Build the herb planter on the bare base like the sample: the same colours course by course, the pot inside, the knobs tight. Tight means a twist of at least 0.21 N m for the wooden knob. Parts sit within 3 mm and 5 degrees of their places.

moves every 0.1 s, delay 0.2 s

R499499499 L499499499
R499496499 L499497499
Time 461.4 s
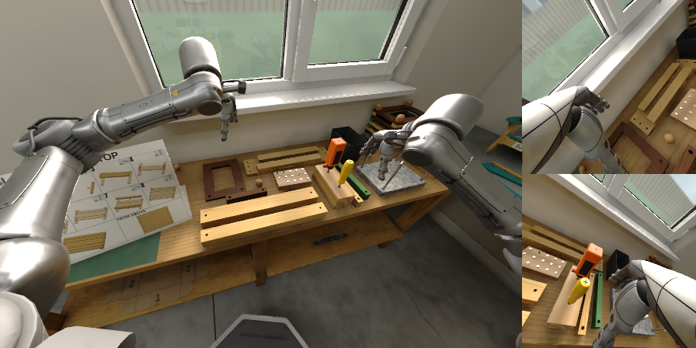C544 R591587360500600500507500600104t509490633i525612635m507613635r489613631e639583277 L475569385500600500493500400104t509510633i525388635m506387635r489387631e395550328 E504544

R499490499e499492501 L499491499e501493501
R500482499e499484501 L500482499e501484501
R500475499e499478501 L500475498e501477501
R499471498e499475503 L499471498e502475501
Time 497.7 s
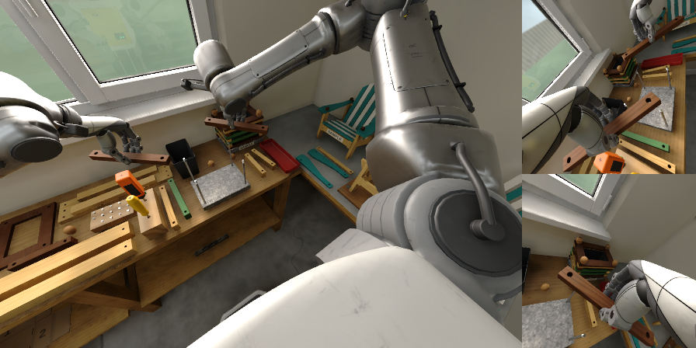C548 R484580386500600499521501598019t516533634i525568635m506567635r489566631e565505356 L414580347500600500481500402019t516467634i525432635m506432635r489434631e360555253 E471549

Rt496528489 Lt493471489 E597500
Rt496528489 Lt493471489 E563500
Rt496528489 Lt493471489
Rt496528489 Lt493471489
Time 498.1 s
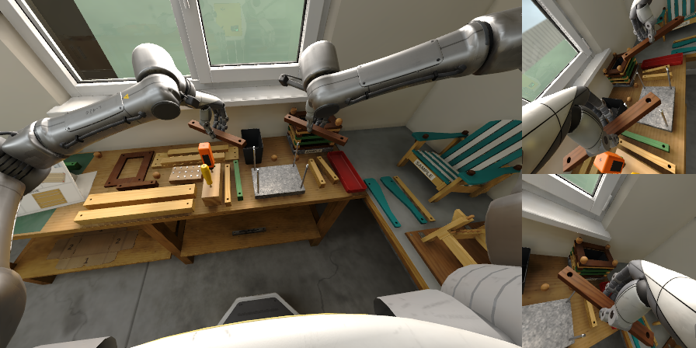C548 R555580378500600499563501577019t516533634i525568635m506567635r489566631e614505314 L475580374500600500439500421019t516467634i525432635m506432635r489434631e384555315 E498549

Rt496528489 Lt493471489
Rt496528489 Lt493471489
Rt496528489 Lt493471489
Rt496528489 Lt493471489
R502499499t496528489 L502500499t493471489
R510499499t496528489 L510504504499496500500t493471489
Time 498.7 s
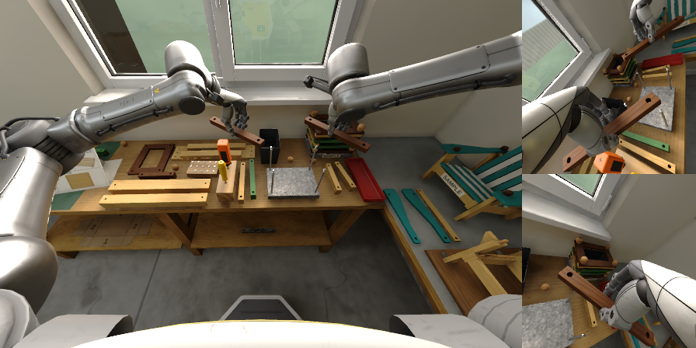C548 R561580375500600499567501575019t516533634i525568635m506567635r489566631e617505309 L481580375500600500436500423019t516467634i525432635m506432635r489434631e387555320 E500549

R522499499t496528489r500493497 L521510509498492500500t493471489
R537499499t496528489 L535516515498488500500t493471489
R548499499t495528489 L545521519497486501500t493471489
R553500498t495528489r500494498e528505471 L549523521497484501500t493471489
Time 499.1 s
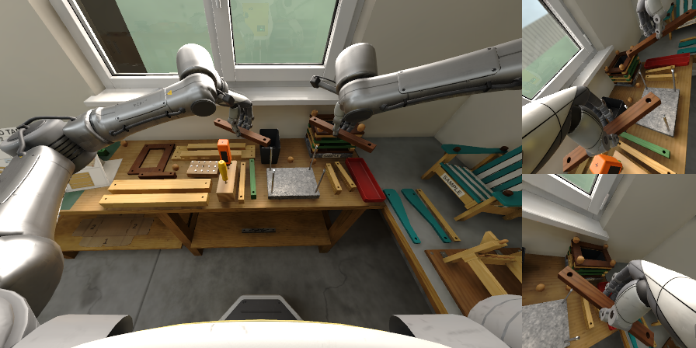C548 R567580375500600499567500575019t516532634i525568635m506567635r489565631e621506307 L487583378500600497441498419019t516467634i525432635m506432635r489434631e392556322 E500549

R553499498t495528489e525504471 L549524522497484501500t493471489
R549498499t495528489e522505473 L548524521497484501500t493471489
R544498499t495528489e518506477 L547523521498484501500t493471489
R533499499t495528489e512505484 L547523521498483502500t493471489
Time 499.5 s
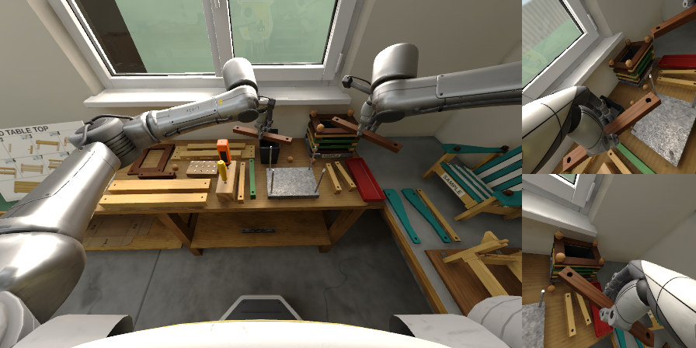C548 R590580375500600499566501575019t516532634i525568635m506567635r488565631e634508292 L508594388500600491463492408019t516467634i525432635m506432635r489434631e418561333 E500549

R522499499t495528489e507502490 L547523522498483502500t493471489
R510498499t495528489e503502497 L545522521498484502500t493471489
R503498499t495528489e501501500 L541522519498485501500t493471489
Rt495528489 L532516514499488501500t493471489
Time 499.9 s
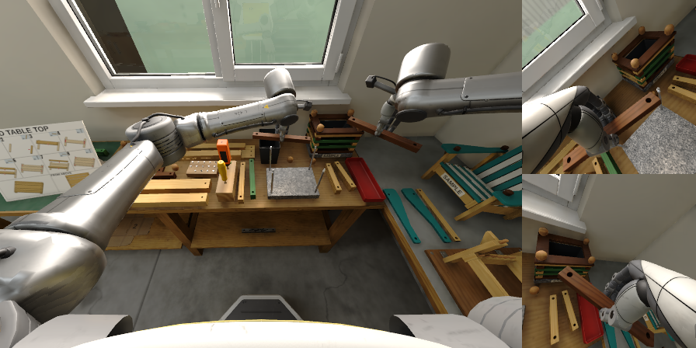C548 R600580375500600499567501575019t516532634i525568635m506567635r488565631e637509287 L525602396499599487482487402019t516467634i525432635m506432635r489434631e438562336 E500549

Rt495528489 L522511510500492501500t493471489
R497498498t495528489 L511504505t493471489
Rt495528489 Lt493471489
Rt495528489 Lt493471489
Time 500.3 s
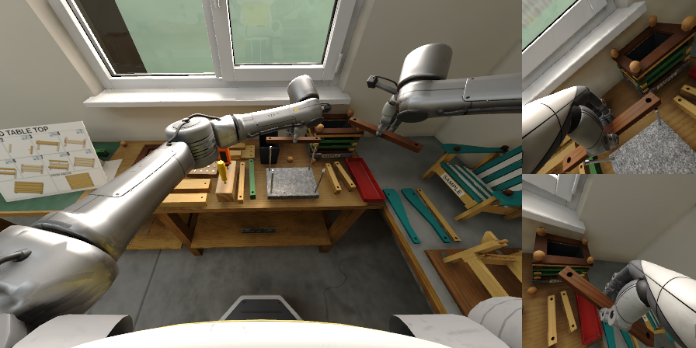C548 R601580375500600499567501575019t516532634i525568635m506567635r488565631e637509286 L537609402499599484497484401019t516467634i525432635m506432635r489434631e460562334 E500549

Rt495528489 Lt493471489
Rt495528489 Lt493471489
Rt495528489 Lt493471489
Rt494528489 L499501496t493471489
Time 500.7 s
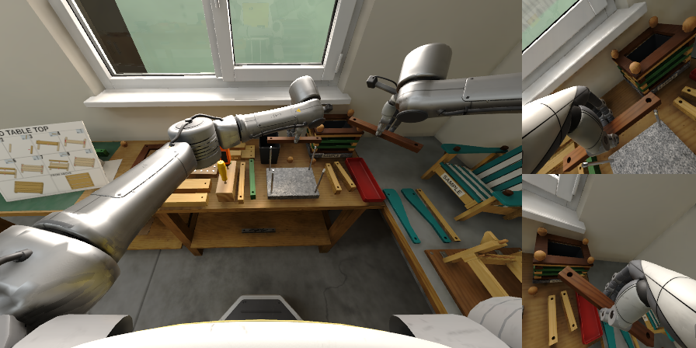C548 R601580375500600499567501575019t516532634i525568635m506567635r488565631e638509286 L538609402500599484497484401019t516467634i525432635m506432635r489434631e462562334 E500549

Rt494528489 L499505491502500499500t493471489
Rt494528489 L499508489t493471489
Rt494528489 L499509492502500499500t493471489
Rt494528489 L499508496t493471489
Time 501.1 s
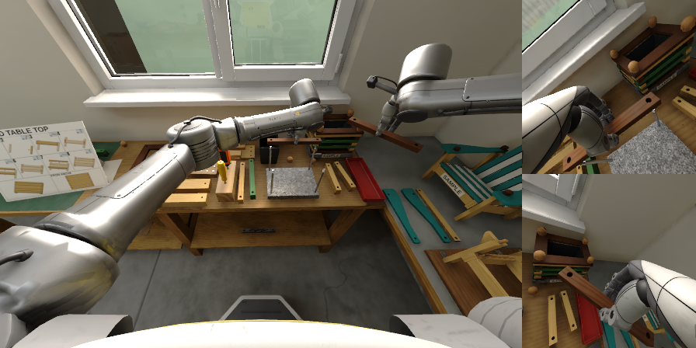C548 R601580375500600499567501575019t516532634i525568635m506567635r488565631e637509286 L538611400500599486497486401019t516467634i525432635m506432635r489434631e460563334 E500549

Rt494528489 L499507498t493471489
Rt494528489 L499505499t493471489
Rt494528489 Lt493471489
Rt494528489 Lt493471489
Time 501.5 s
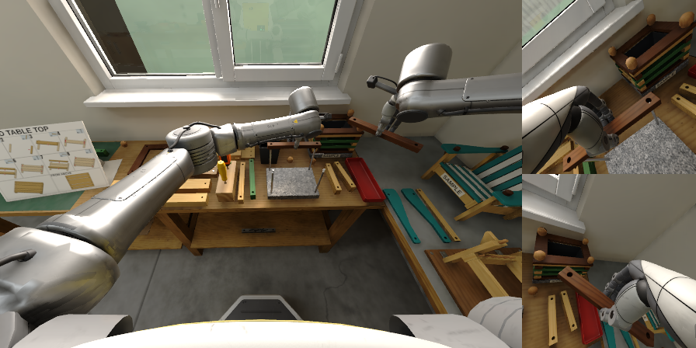C548 R601580375500600499567501575019t516532634i525568635m506567635r488565631e637509286 L538614399501599487497487401019t516467634i525432635m506432635r489434631e459566334 E500549

Rt494528489 Lt493471489
Rt494528489 Lt493471489
Rt494528489 Lt493471489
Rt494528489 Lt493471489
Rt494528489 Lt493471489
Rt494528489 L498498498t493471489
Rt494528489 Lt493471489
Rt493528489 Lt493471489
Rt493528489 Lt493471489
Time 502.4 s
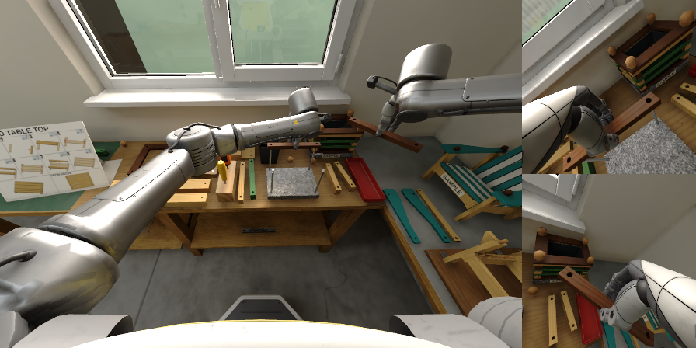C548 R601580375500600499567501575019t516532634i525568635m506567635r488565631e637509286 L538615399501599487497487401019t516467634i525432635m506432635r489434631e459567333 E500549

Rt493528489 L499499499499500500500t493471489
Rt493528489 L499501501497500500500t493471489
Rt493528489 L498503502495500500500t493471489
Rt493528489 L498505501t493471489
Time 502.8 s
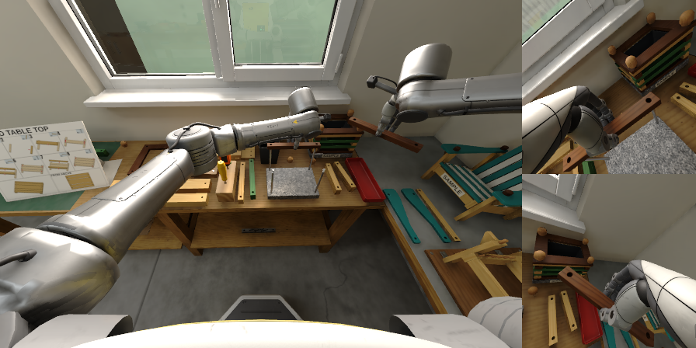C548 R601580375500600499567501575019t516532634i525568635m506567635r488565631e638509286 L538615399501599486497486401019t516467634i525432635m506432635r489434631e459567333 E500549

Rt493528489 L499506500t493471489
Rt493528489 L501505500t493471489
Rt493528489 L502506500t493471489
Rt493528489 L500521499502500500500t493470489i498517494
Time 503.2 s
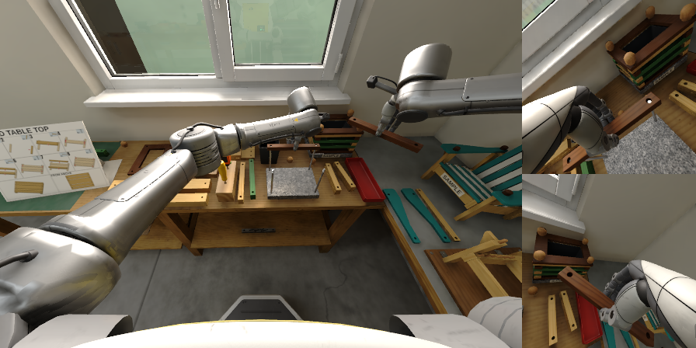C548 R601580375500600499567501575019t516532634i525568635m506567635r488565631e637509286 L538617400501598482497482402019t516468634i525433635m506433634r489434630e461567333 E500549

Rt493528489m500493497 L498540497504500500500t493469488m500505498e501522494
Rt493528489 L498552497504500500500t493469488r500503499e501527491
Rt493528489r501494497 L497552497503500499500t493470489e505527491
Rt493528489 L498551498t493470489e510526488
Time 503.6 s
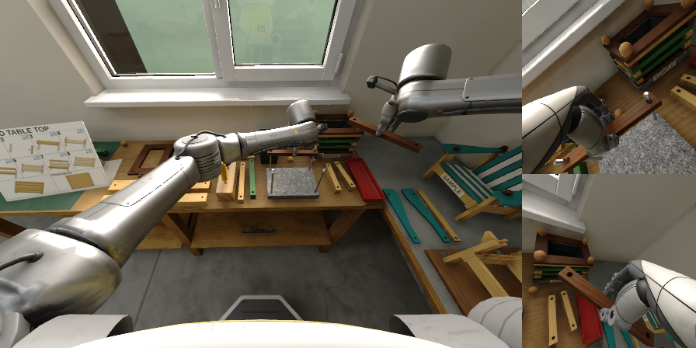C548 R601580376500600499567501575019t516532634i525568635m507567635r488565631e637509286 L538631399500599485497485401019t516468634i525433635m507433634r489435630e462574331 E500549

Rt493528489 L498547498t493470489e514523487
Rt493528489r500495498 L499532498501500500500t493470489e513515490
Rt493528489 L499515499t497478493i499513496m500505499r500503499
Rt493528489 L499503499t498492498i500504499m500502499r500501500
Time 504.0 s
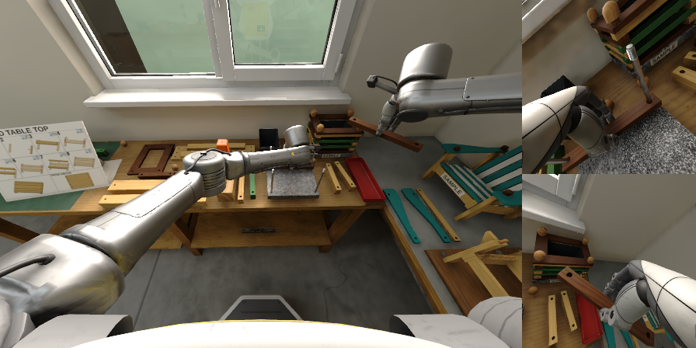C548 R601580375500600499567501575019t516532634i525568635m507567635r489565631e638509286 L538649399501599486497486401019t516468634i525433635m507433634r489434630e464581327 E500549

Rt493528489 L498500498t500501500i499500500m500500499r500499500
Rt493528489 Li499499500m500499500
Rt493528489 Lm500499500r500499500
Rt493528489 Lt500500499i500499500m500499500r500499500
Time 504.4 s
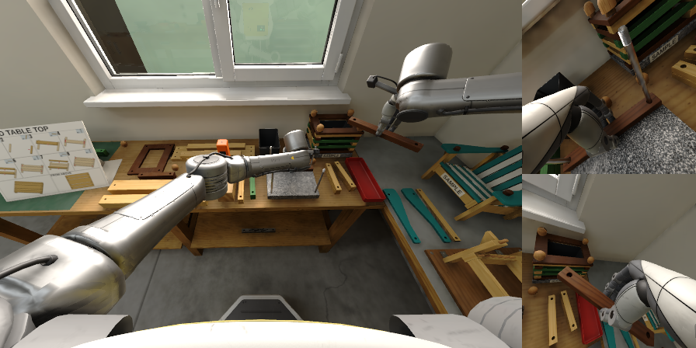C548 R601580375500600499567501575019t516532634i525568635m507567635r489566631e637509286 L538651399501599487497487401022t515470634i525432635m507432634r489433631e465583326 E500549

Rt492528489 Lt500502500i500497500m500497500r500497500
Rt492528489 Lt500503500i500495500m500496500r500496500
Rt492528489 Lm500497500
Rt492528489 Lt500501500r500497500
Rt492528489r500496498 Lm500499500r500497500
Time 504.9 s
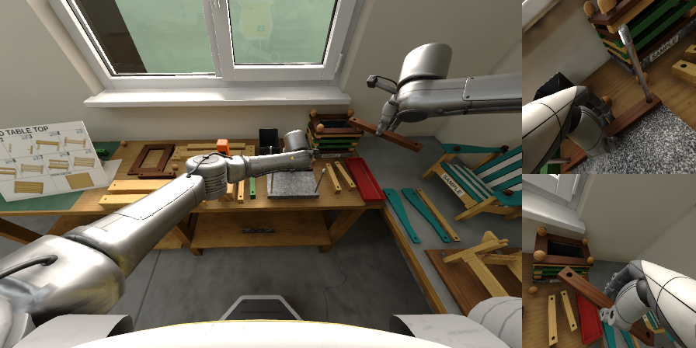C548 R601580375500600499567501575019t516532634i525568635m507567635r489566631e637509286 L537651399501599487497487401028t515473634i525428635m507428634r489430631e465583326 E500549

Rt492528489 Lm500499501
Rt492528489 Lr500498501
Rt492528489 Lt500499500
Rt492528489r500496499
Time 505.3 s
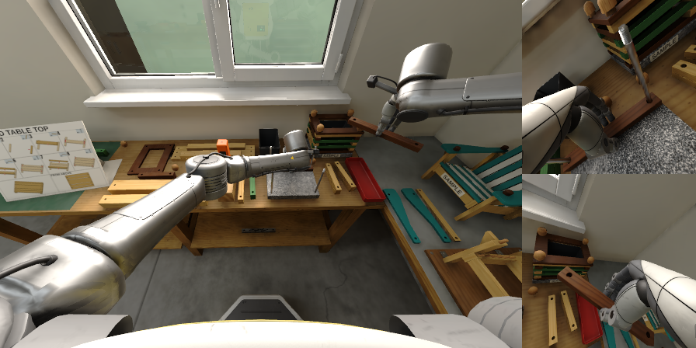C548 R601580375500600499567501575019t516532634i525568635m507567635r489566630e637509286 L538651399501599487497487401030t515473634i525427635m507427635r489426631e465583326 E500549

Rt492528489 L499497499t500502500i500498500m500497500r499498500
Rt492528489 L499486499i500497500r499497500
Rt492528489 L499473499r500498500
Rt492528489 L499458499t500501500
Rt492528489 L499448498
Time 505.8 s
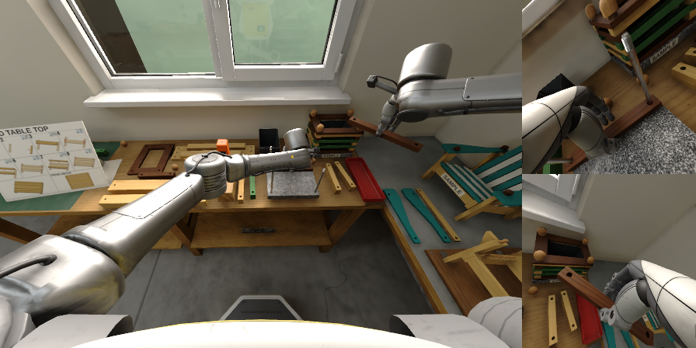C548 R601580375500600499567501575019t516532634i525568635m507567635r489566631e637509286 L537646399501599487497487401034t514475634i525424635m507424635r488423632e463581327 E500549

Rt492528489 L499442498e494471512
R498499498t492528489 L499441498e497468512
R490503498500497500500t492528489 L498442499e498469510
R479508497499493500500t492528489 L494442498e496471509
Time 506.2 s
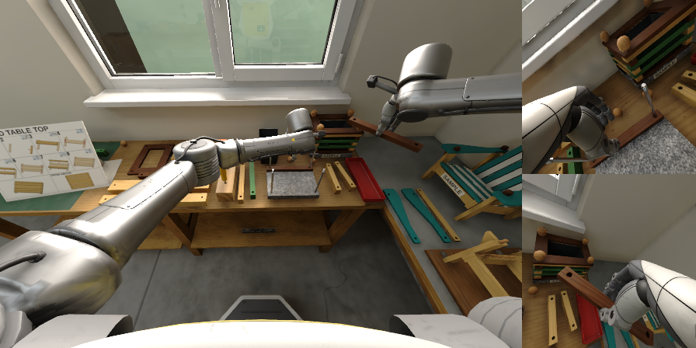C548 R601580375500600499567501575019t516532634i525568635m507567635r489566631e638509286 L538625399501599488497488401035t514475634i525424635m507424635r489423632e459571332 E500549

R465513496497488500500t492528489 L486445496500498500500e489475508
R455517495496485500500t492528489 L475449494500496501500e482477508
R450519494496483500500t492528489 L463460492500494501500e471485506
R451520494496483501500t492528489 L453471490501492501500e463494504
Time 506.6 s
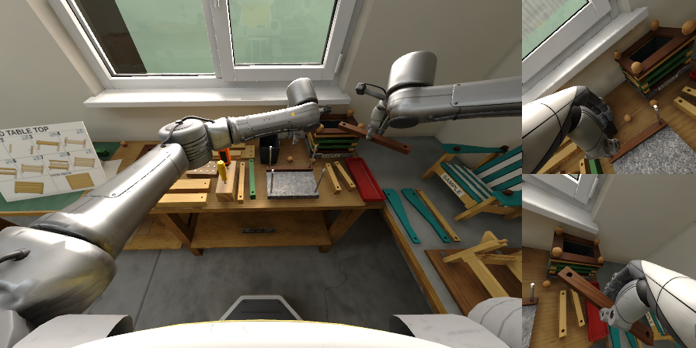C548 R591585374500600496557503582019t516532634i525568635m507567635r489566631e636510289 L534605399501599488499488401035t514475634i525424635m507424635r489423632e455563335 E500549

R451520494496483501500t492528489 L446485488501490502500e458501501
R451520495496484502500t492528489 L444494487501490502500e456505498
R451519495496484502500t492528489 L443498487501490502500e455507495
R452520494495483502500t492528489 L442500487500490501500e456508493
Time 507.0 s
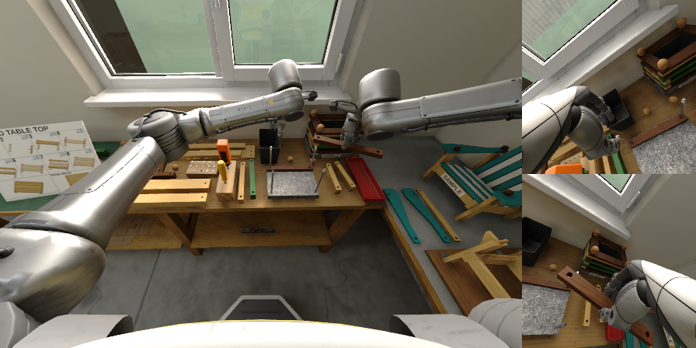C548 R571593372501600491536508593019t516532634i525568635m507567635r489566631e630512299 L516595395501600490511490401035t514475634i525424635m507424635r489423632e440560336 E500549

R451520494496483502500t492528489 L442500487500490501500e457507491
R452519494496484503500t492528489 L442500487501490502500e458506489
R454518494496485503500t492528489 L442500487501490502500e454497487
R459517495496486503500t492528489 L442501487501490501500e453488486
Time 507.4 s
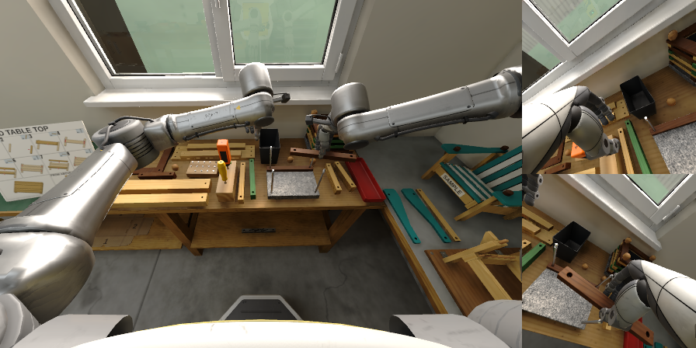C548 R552602370502599485513515598019t516532634i525568635m507567635r489566631e622515309 L493594390501600492524492403035t514475634i525424635m507424635r489423632e421563333 E500549

R468512496497489502500t492528489 L442500487501490501500e451476484
R478508497499493502500t492528489 L442501486501490501500e454481481
R489503498500496501500t492528489 L443500487501490501500e459490479
R496501498t492528489 L444500487501490501500e461498476
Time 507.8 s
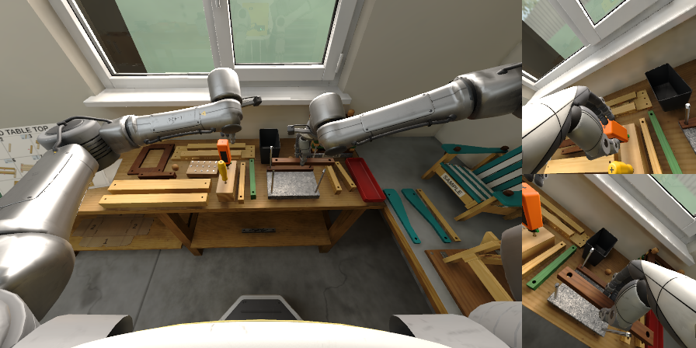C548 R536609368502598480494520598019t516532634i525568635m507567635r489566631e613520318 L468594384501600495539496408035t514475634i525424635m507424635r489423632e397556325 E500549

Rt492528489 L444500487501490501500e464498475
Rt492528489 L444501487501490501500e465497473
Rt492528489 L445505487501490501500
Rt492528489 L447511488501490501500
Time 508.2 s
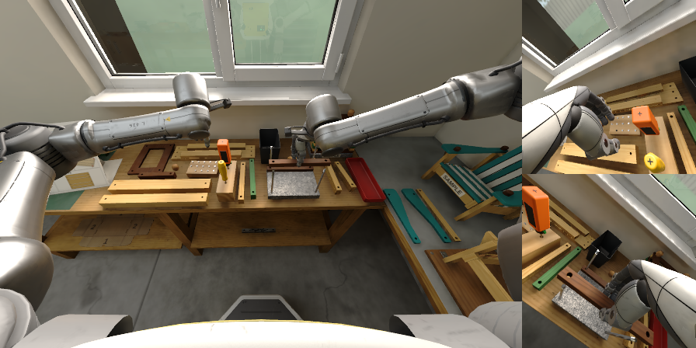C548 R535609368502598480493520598019t516532634i525568635m507567635r489566631e613520319 L445595380500600498552498414035t514475634i525424635m507424635r489423632e381555314 E500549

Rt492528489 L453523489501491501500
Rt492528489 L462535491501493501500
Rt492528489 L475546494501495500500e488518482
Rt492528489 L485552496
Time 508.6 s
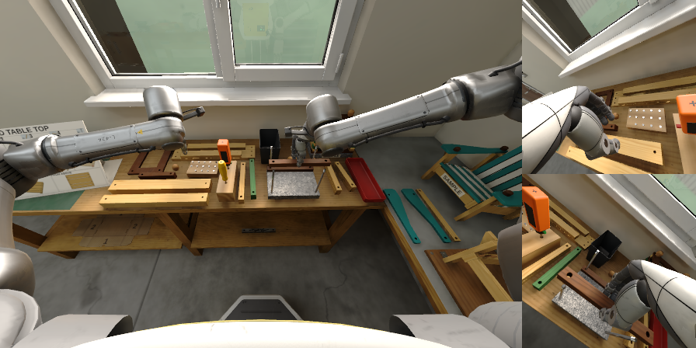C548 R535609368502598480493520598019t516532634i525568635m507567635r489566631e613520319 L427602376500600499561499421035t514475634i525424635m507424635r489423632e371556305 E500549

Rt492528489 L494553497
Rt492528489 L499549498
Rt492528489 L501538499
Rt492528489 L501526499
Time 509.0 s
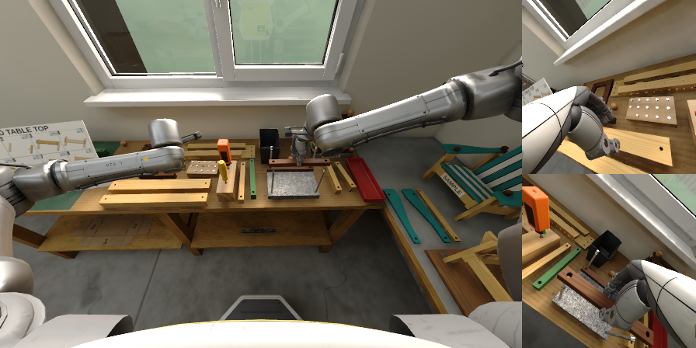C548 R535609368502598480493520598019t516532634i525568635m507567635r489566631e613520319 L421625375500600499563499423035t514475634i525424635m507424635r489423632e368568298 E500549

Rt492528489 L501513499
Rt492528489i498483493
Rt492528489
Rt492528489
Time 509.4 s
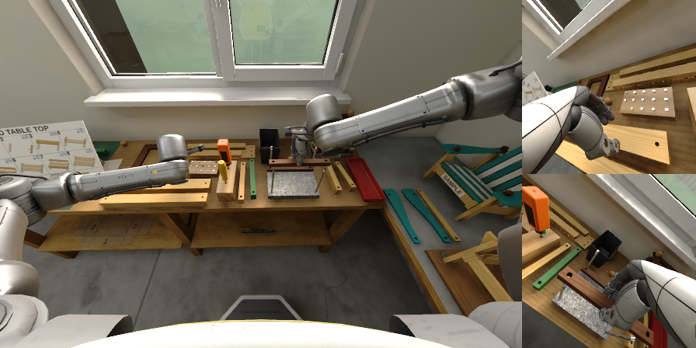C548 R535609368502598480493520598019t516532634i525568635m507567635r489566631e613520319 L421632375500600499564500423035t514475634i525424635m507424635r489423632e369572297 E500549

Rt492528489
Rt492528489
Rt492528489 L501498499
Rt492528489 L502498499
Rt492528489
Rt492528489
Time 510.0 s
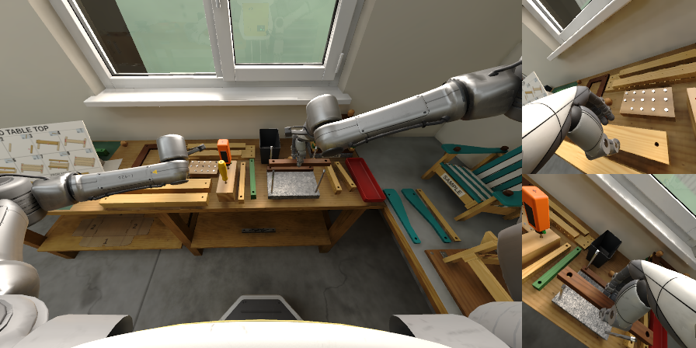C548 R535609368502598480493520598019t516532634i525568635m507567635r489566631e613520319 L422632375500600500564500423035t514475634i525424635m507424635r489423632e369572297 E500549

Rt492528489
Rt492528489
R501501496t492528489
R502503491501500500500t491528489
R503506489502501500500t491528489
R502508492t491528489i498484494
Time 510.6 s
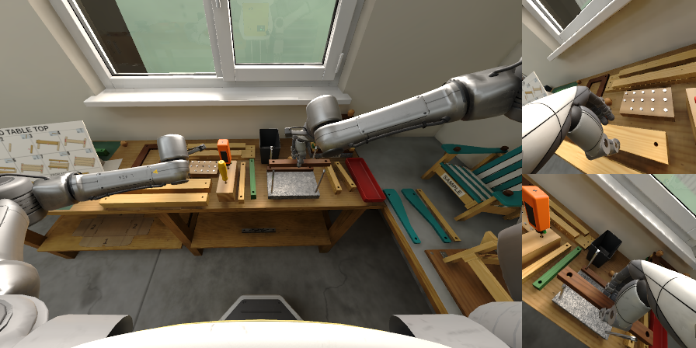C548 R535609368502598480493520598019t516532634i525568635m507567635r489566631e613520319 L422632375500600500563500423035t514475634i525424635m507424635r489423632e370572298 E500549

R501509496t491528489
R500508498t491528489
R500505499t491528489
Rt491528489
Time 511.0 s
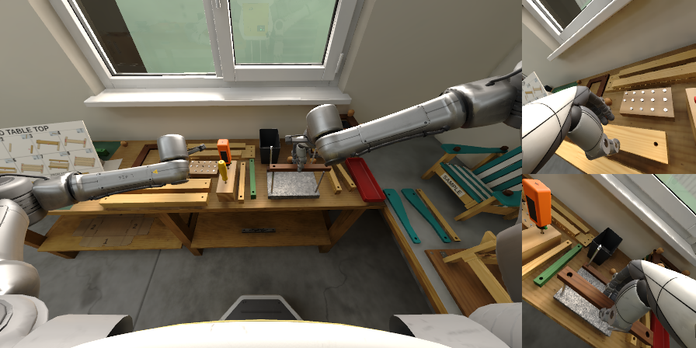C548 R536613365502598481494519598019t516532634i524568635m507567635r489566631e614523319 L422632375500600500564500423035t514475634i525424635m507424635r489423632e369572298 E500549

R501500499t491528489
Rt491528489
Rt491528489
R500500500499499500500t491528489
R500502502496499500500t491528489
R500505502496499500500t491528489m499492497
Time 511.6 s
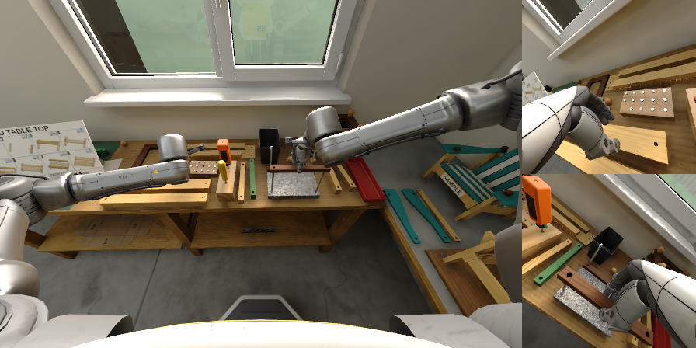C548 R536614365502598481494519598019t516532634i524568635m507567635r489566631e614524319 L422632375500600500563500423035t514475634i525424635m507424635r489423632e370572298 E500549

R500506501t491528489r500497499
R502506500499500500500t491529489
R504504500t491529488
R504513499501500500500t491529488
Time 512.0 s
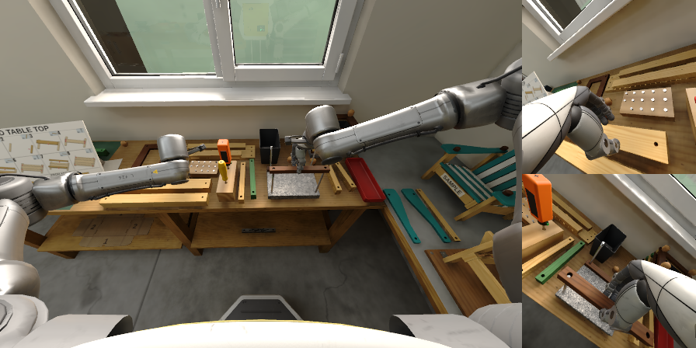C548 R536616366502597477492523597019t516532634i524567635m506567635r489566631e613525320 L422632375500600500564500423035t514475634i525424635m507424635r489423632e370572298 E500549

R502532498503500500500t491529488e500525505
R501548498504500500500t491529489e496538508
R500553498504500500500t491528489m500493497e494543508
R500553498t491529489e494543507
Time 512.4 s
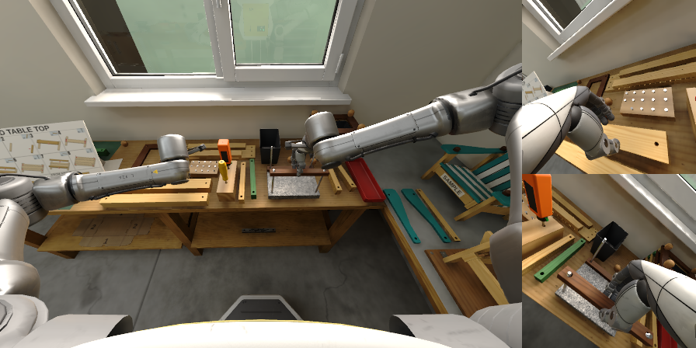C548 R536625366502598479492521597019t516532633i524567635m506567635r489566631e613533322 L422632375500600500563500423035t514475634i525424635m507424635r489423632e370573298 E500549

R500553498t491529489e493542505 Le502497503
R501543498t491528489e494533503
R500524499t491528489
R500509499t495514496i499492498m500496499r500499500
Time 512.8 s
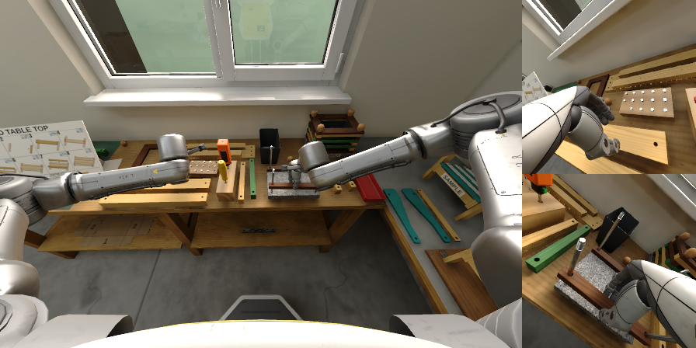C548 R536646365502598481493519598019t516532633i524567635m506567635r489566631e610549324 L422632375500600500564500423035t514475634i525424635m507424635r489423632e370572298 E500549

Rt500501500i500499500m500500501r500500501
Rt500499500i500501500m500501500r500501500
R501500499
Rt500500499i500501499m500501499r500501499
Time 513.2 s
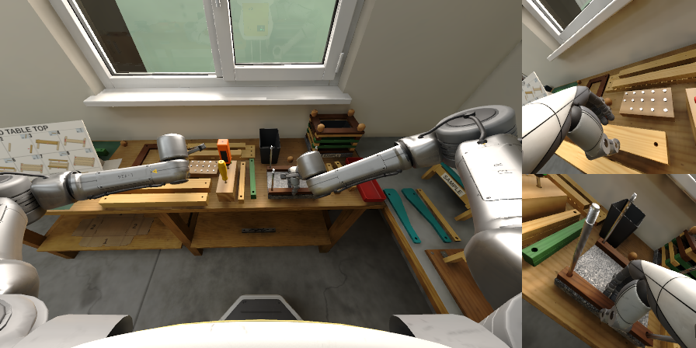C548 R536650366502598482492519598021t515531634i524568635m506567635r489566631e610550324 L422632375500600500563500423035t514475634i525424635m507424635r489423632e369571298 E500549

Ri500501500m500501500r500502500
Rt500498500i500503500m500503500r500503500
hold
hold
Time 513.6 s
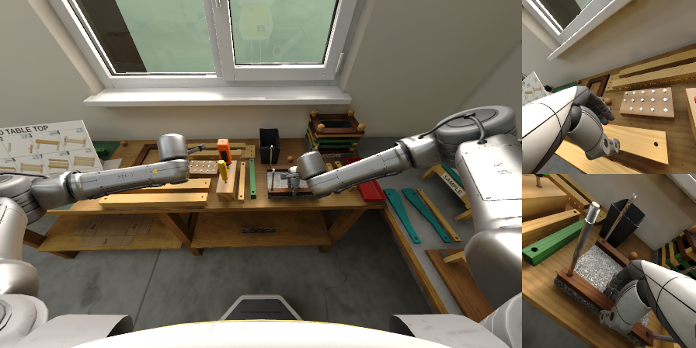C548 R536650365502598481492519598024t515529633i525570635m506569635r489568631e610550324 L422632375500600500564500423035t514475634i525424635m507424635r489423632e369571298 E500549

hold
hold
R501486499
R503471500501498501500t500498500i500503500m500504500r500504500
R509456502501490502500t500497500i500504500m500505500r500507501
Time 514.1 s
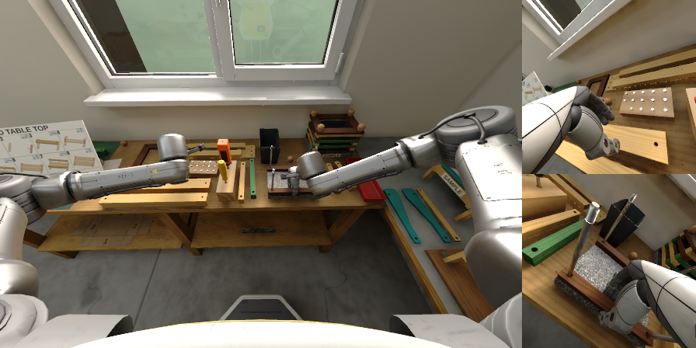C548 R536650365502598481492519598028t515528633i525572635m506571635r489570631e611549323 L422632375500600500564500423035t514475634i525424635m507424635r489423632e369571298 E500549

R516448505502482503500t500498501e523457483
R522445507502477504500t500499501i500502501e526450477
R524444508502475505500e523447474
R525445508502474505500
